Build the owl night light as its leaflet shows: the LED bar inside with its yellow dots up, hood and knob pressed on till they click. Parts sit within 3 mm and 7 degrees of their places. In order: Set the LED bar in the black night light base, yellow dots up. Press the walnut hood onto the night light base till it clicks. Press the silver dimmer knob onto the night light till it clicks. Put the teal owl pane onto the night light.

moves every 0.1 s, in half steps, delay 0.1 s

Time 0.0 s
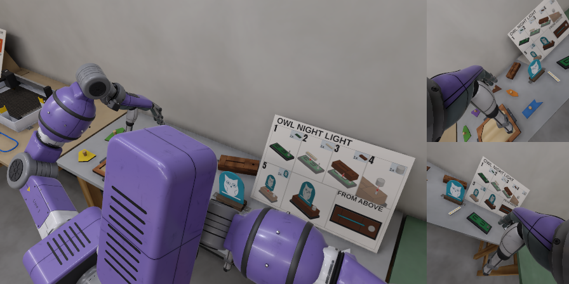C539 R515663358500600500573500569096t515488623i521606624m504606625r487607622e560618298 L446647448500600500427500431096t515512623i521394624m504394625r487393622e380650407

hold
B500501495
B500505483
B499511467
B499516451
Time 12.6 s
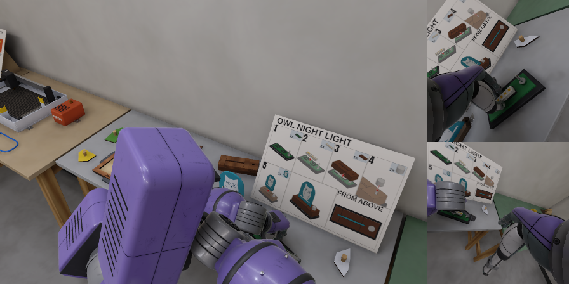C539 R522663342500600500593500536096t515488623i521606624m504606625r487607622e541618270 L539716402491598516416501446010t515468624i524443626m506444625r490460564e470699426

Lr500500497
Lm500508496
Lr500500497
hold
L497500501r500499497
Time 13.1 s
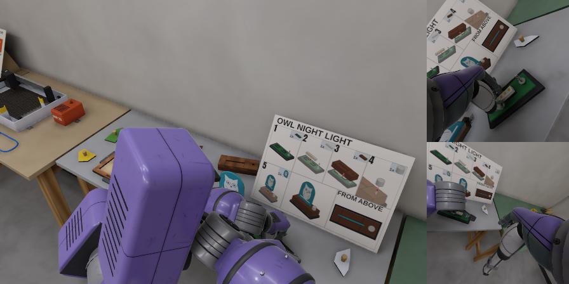C539 R522663342500600500593500536096t515488623i521606624m504606625r487607622e541618270 L539716402491598516416501446009t515467624i523443625m506444625r490460560e470699426

L496500503
L496500504
Lr500499498
L499502502
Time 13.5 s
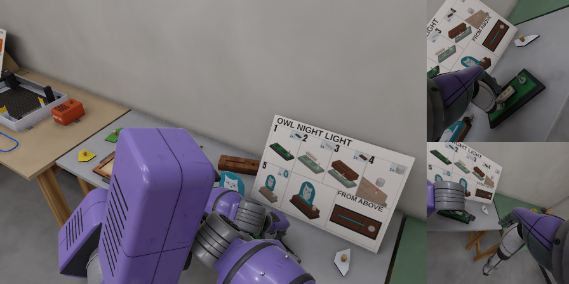C539 R523663342500600500593500536096t515488623i521606624m504606625r487607622e541618270 L538716402491598516416501446009t515467624i523443625m506444625r490459557e469699426

L500504500
hold
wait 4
Lt500493498i500504499m500504498
L497500501t500501500i500501500m500501500
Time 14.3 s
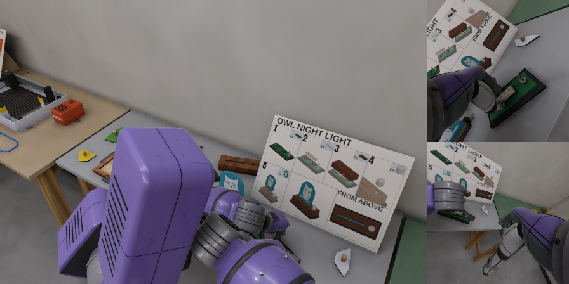C539 R522663342500600500593500536096t515488623i521606624m504606625r487607622e541618270 L538716403491598516416501446009t515468624i523443625m506444625r490458556e469699426

Li500499500m500499500
L500502500t500501500i499498500m500498500
Lt500502500i500498500m500498500
Lt500503500i500497500m500497500
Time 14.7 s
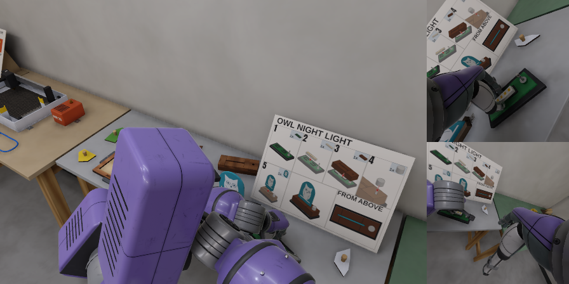C539 R522663342500600500593500536096t515488623i521606624m504606625r487607622e541618270 L538716403491598516416501446013t515470624i523442625m506442625r490458556e469699426

Lt500506500i500491500m500492500r500501504
Lt500503500i500489500r500501505
L500500500t500501500i501490500r500501505
Li501493500r500501506
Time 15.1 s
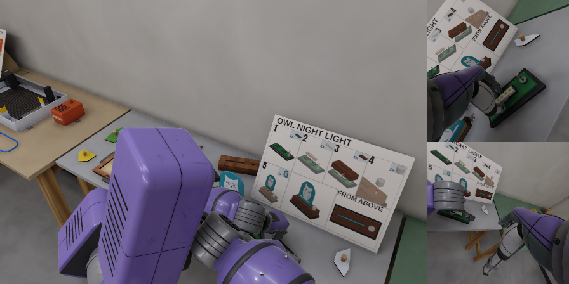C539 R522663342500600500593500536096t515488623i521606624m504606625r487607622e541618270 L538716403491598516416501446026t515474624i523433625m506434625r490459560e469699426

L500498500t500502500i501493500m500497500r500501505
L500484500t500508500i500494500m500491500e506480510
L500466504500498500500t500513500i500491500m500486500r500500502e508464520
L496448525498492499500t500516500i500488500m500484500e503444529
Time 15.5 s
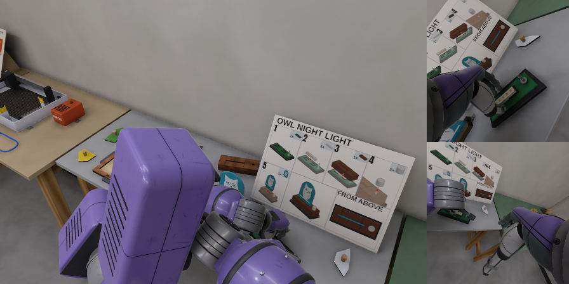C539 R522663342500600500593500536096t515488623i521606624m504606625r487607622e541618270 L538714403491598516416501446037t515478624i524425625m506428626r490460565e470698427

L491440545498488499500t500517500i500485500m500483500e490432538
L486434567498482499500e476418544
L483432577496478498500e465414543
L482432580495476497500e460416536
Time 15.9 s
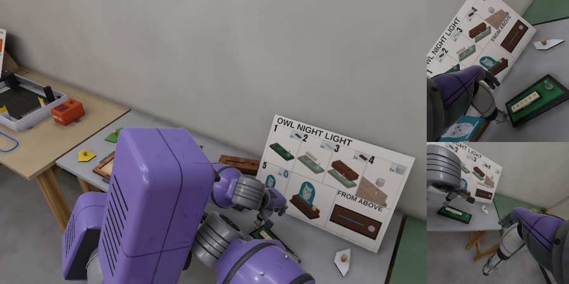C539 R522663342500600500593500536096t515488623i521606624m504606625r487607622e541618270 L536701413490598514422501437072t515496624i524409625m506409626r490460566e468683434

L480432584497474496500e456418529
L480434584497474496500e458434521
L477438585496474496500e464458513
L475442588494474495500e466472510
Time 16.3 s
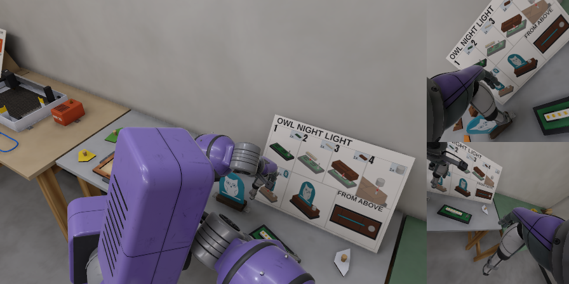C539 R522663342500600500593500536096t515488623i521606624m504606625r487607622e541618270 L531687431490599509436501423074t515497624i524409625m506408626r490460566e459667441

L472450591495472493500
L470470595497470492500
L471496597497472492500
L475524597496476494500
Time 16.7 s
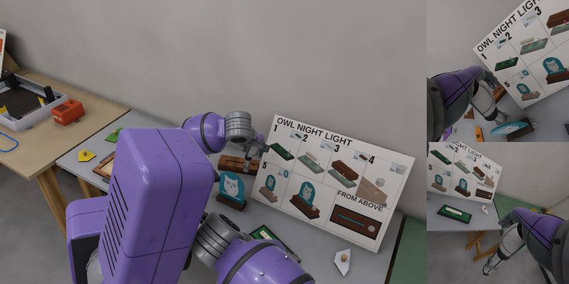C539 R522663342500600500593500536096t515488623i521606624m504606625r487607622e541618270 L526678451494600503453500412074t515497624i524409625m506408626r490460566e451662442

L478542592498480495500
L482558589500484496500
L484566584500486496500
L486570580500486496500
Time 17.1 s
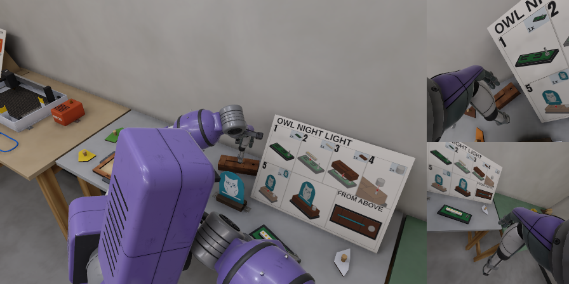C539 R522663342500600500593500536096t515488623i521606624m504606625r487607622e541618270 L521688471497600500466499406074t515497624i524409625m506408626r490460566e443664443

L487570579502488496500
L491570567501490498500
L492564552501492498500
L495554531
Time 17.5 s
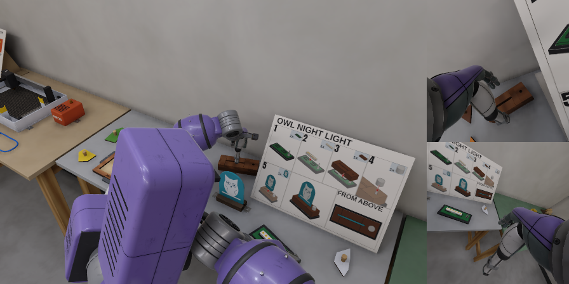C539 R522663342500600500593500536096t515488623i521606624m504606625r487607622e541618270 L519702486499600500475499403074t515497624i524409625m506408626r490460566e440667443

L498540513501498498500
L501520503
hold
hold
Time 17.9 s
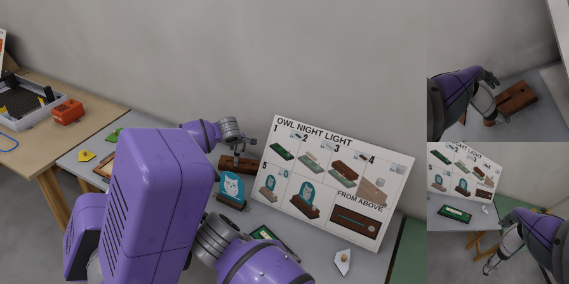C539 R522663342500600500593500536096t515488623i521606624m504606625r487607622e541618270 L518709489500600500476500403074t515497624i524409625m506408626r490460566e440669443

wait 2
L501518498
L503536499500502500500t500496500i500504500m500503500
L503542499t500494500i500506500m500505500
L500538500t500494500i500506500
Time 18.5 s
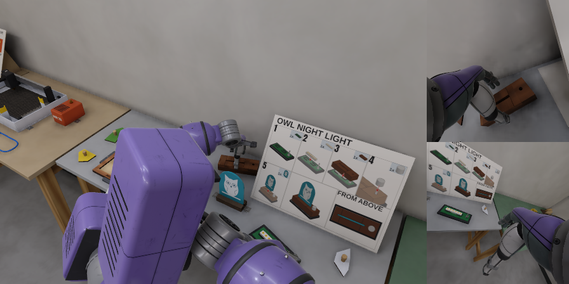C539 R522663342500600500593500536096t515488623i521606624m504606625r487607622e541618270 L518713489500600500475500403073t515497624i524409625m506409626r490460566e440670443

L500522500t500495500i500506500m500505500
L500508500t500495500i500506500m500505500
Lt500495500i500505500m500505500
Lt500496500i500505500m500505500
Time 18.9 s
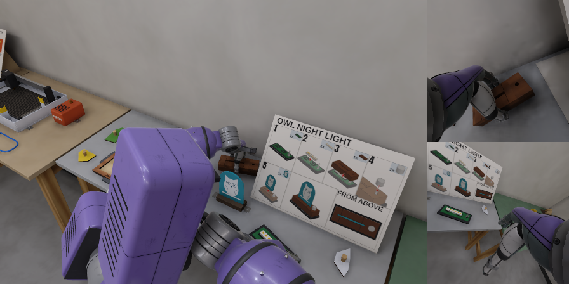C539 R522663342500600500593500536096t515488623i521606624m504606625r487607622e541618270 L518718489500600500475500403059t515490624i524418625m506416626r490460566e440672442

Lt500501500i499500500m500505500
Lt500501500i500499500m500506500
Lt500491500i500504500m500504499
Lt502469494i499515498m500512496r500500498
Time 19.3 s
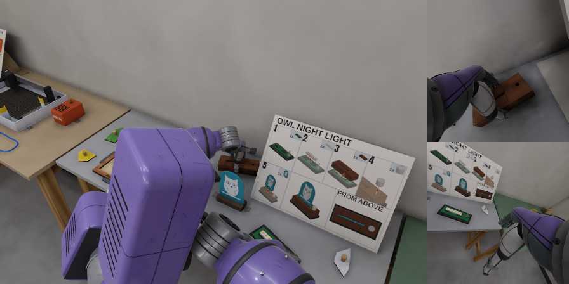C539 R522663342500600500593500536096t515488623i521606624m504606625r487607622e541618270 L518718489500600500475500403055t515490624i523419625m506421626r490460566e440672442

Lt504452485i498524495m499520493r500500497
Lt505449481i498526494m499524492
Lt505449480i497528493m499527491r500500497
Lr500500497
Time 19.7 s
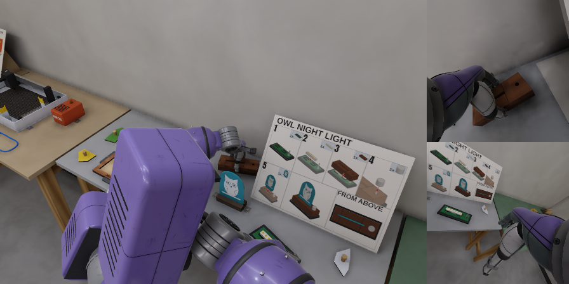C539 R522663342500600500593500536096t515488623i521606624m504606625r487607622e541618270 L518718489500600500475500403050t515485624i524421625m506421625r490460563e440672442

L500496500
L500482500i498529493r500500497
L499462497500502500500
L492438489500508500500r500499497
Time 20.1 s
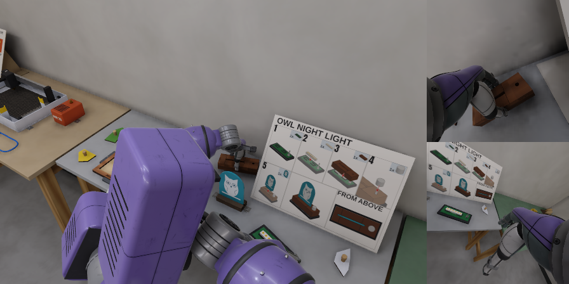C539 R522663342500600500593500536096t515488623i521606624m504606625r487607622e541618270 L518715489500600500475500403049t515485625i523421625m506421625r490460560e440672442

L483422480500516500500e470466503
L476408468500524500500
L472408454499530502500t506449479r500499499
L475408443499532502500
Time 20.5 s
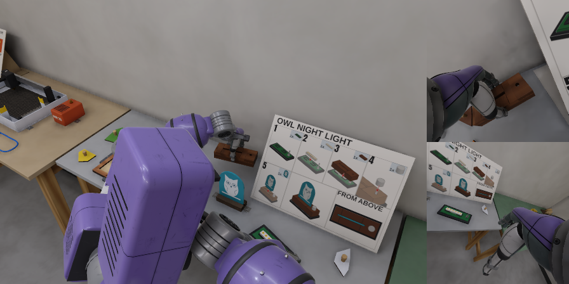C539 R522663342500600500593500536096t515488623i521606624m504606625r487607622e541618270 L515699484500600500462500407049t515485625i524421625m507421625r490459557e434665443

L480412434500528500500
L486422421498524499500r500499499
L493432411497520501500
L503448405497514501500
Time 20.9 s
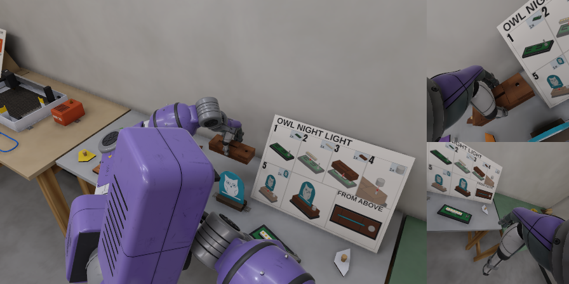C539 R522663342500600500593500536096t515488623i521606624m504606625r487607622e541618270 L511681468500600501445501417049t515485625i524421625m507421625r490458556e426660442

L514462397497510501500
L521478392497504501500
L528492391499498502500e566508507
L534502394499496502500e577504503
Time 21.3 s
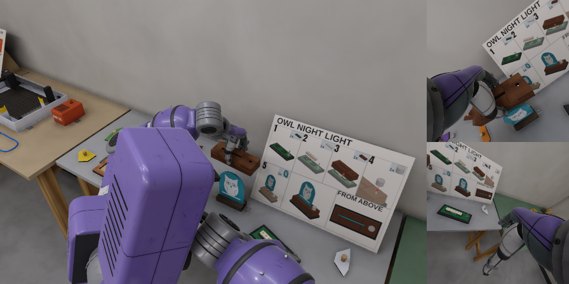C539 R522663342500600500593500536096t515488623i521606624m504606625r487607622e541618270 L513674446500600500440500420049t515485625i524421625m507421625r490457556e432660443

L538508394e580500500
L540518395498502499500e579494495
L542526400498506499500e574486491
L548538405497512501500e565482491
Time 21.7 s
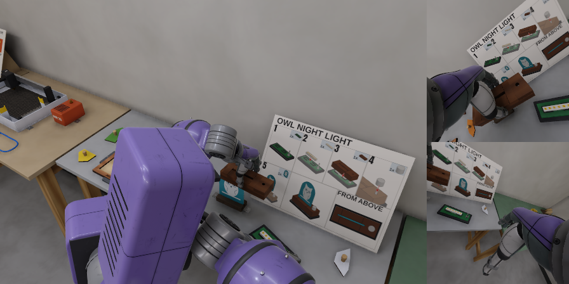C539 R522664342500600500593500536096t515488623i521606624m504606625r487607622e541618270 L521677424500600500441500420049t515485625i524421625m507421625r490457556e448660443

L551550414499518502500e560484488
L553564426500526500500
L554570438498530499500
L550574449498530499500
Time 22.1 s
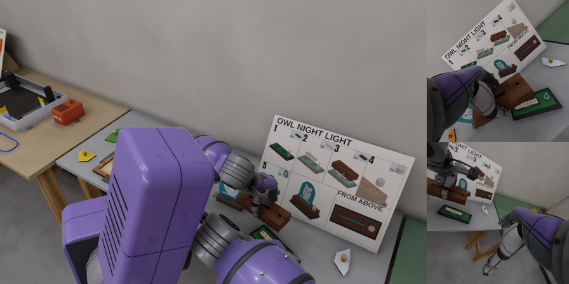C539 R522663342500600500593500536096t515488623i521606624m504606625r487607622e541618270 L532688407499600500429500429049t515485625i524421625m507421625r490457556e461658440

L542568461498526499500
L526556475498516499500
L513542488499508497500
L504522497
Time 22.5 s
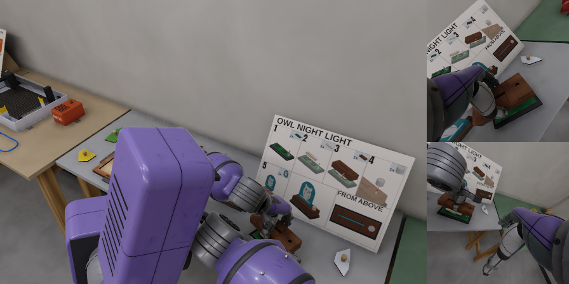C539 R523663342500600500593500536096t515488623i521606624m504606625r487607622e541618270 L540701399499600499419499441049t515485625i524421625m507421625r490457556e468666438

hold
hold
hold
hold
L501512503497500501500
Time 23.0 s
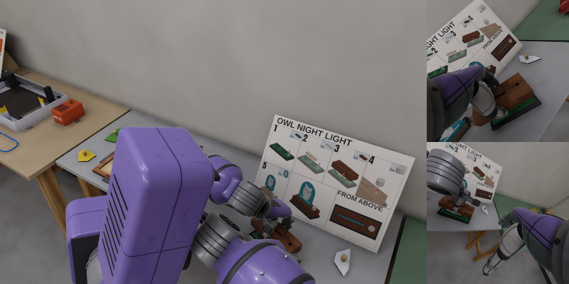C539 R522663342500600500593500536096t515488623i521606624m504606625r487607622e541618270 L540703399500600499419500442049t515485625i524421625m507421625r490457556e467667438

L501524503
L501530503e495504502
L500530500
L500530500498500499500
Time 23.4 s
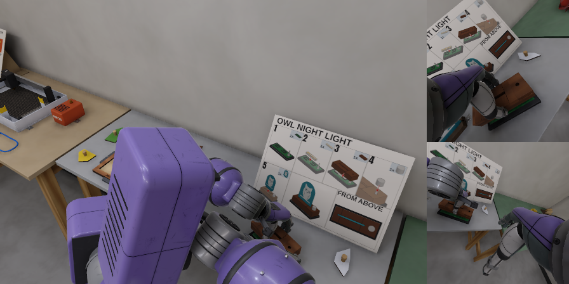C539 R522664342500600500593500536096t515488623i521606624m504606625r487607622e541618270 L540708400500600498419499442049t515485625i524421625m507421625r490457556e466668438

L498528499
L500520500
L500514500
L500512500
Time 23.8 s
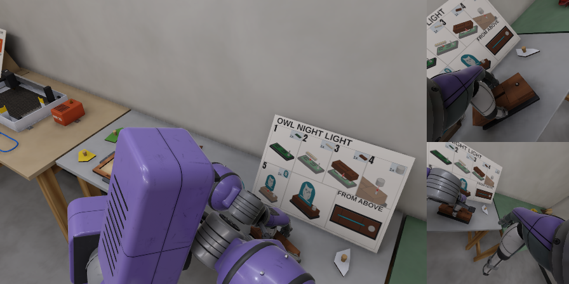C539 R522663342500600500593500536096t515488623i521606624m504606625r487607622e541618270 L540713399500600497419498442049t515485625i524421625m507421625r490457556e465671438

L500510500
hold
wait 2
L500506500
L500512500
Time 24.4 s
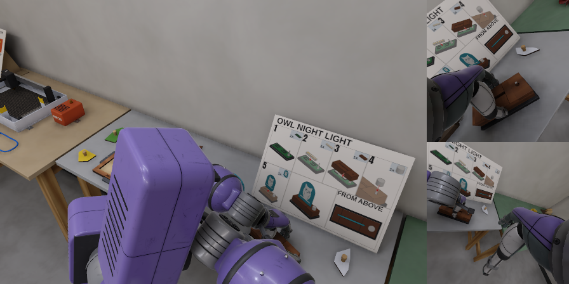C539 R522663342500600500593500536096t515488623i521606624m504606625r487607622e541618270 L540715399500600498419499442049t515485625i524421625m507421625r490457556e465672438

L498516499
L498520499
L499524502
L499526502
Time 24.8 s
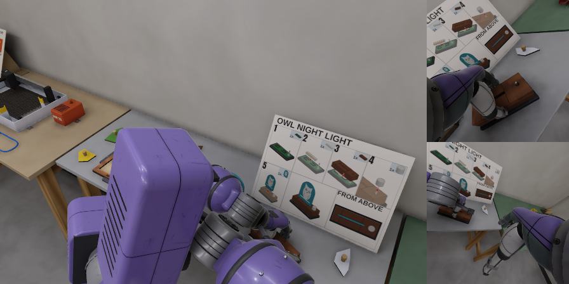C539 R522663342500600500593500536096t515488623i521606624m504606625r487607622e541618270 L540715399501600498419500442049t515485624i524421625m507421625r490457556e465672438

hold
hold
L498514499
L498506499
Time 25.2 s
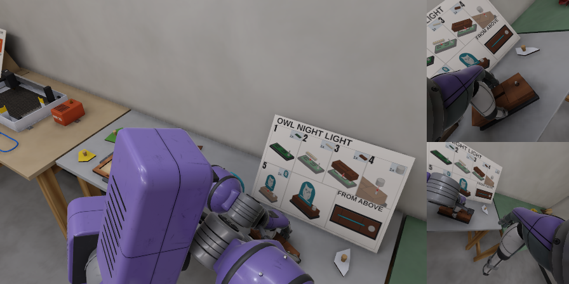C539 R522663342500600500593500536096t515488623i521606624m504606625r487607622e541618270 L540715399501600498419499442049t515486624i524422625m507422625r490457556e465672438

L498500499
L498494499
L500492500
L500492500
